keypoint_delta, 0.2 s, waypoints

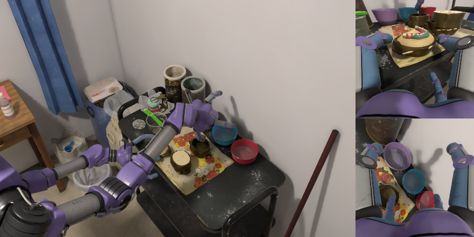R 71 1221 1217, 43 67 61, 82 -1 -57, 195, tips 0 -110 179, 110 0 179, 0 109 179, -110 0 179. L -191 1408 1155, 98 18 7, 17 -70 -70, 148, tips 0 83 179, 85 0 179, 0 -85 179, -85 0 179. Camera 2176, -4 71 70, 100 6 0

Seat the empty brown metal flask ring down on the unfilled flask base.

R500515500t500500500i500500500m500500501 L500500501495517514503484482t500487500i489500500m500511500r511500500
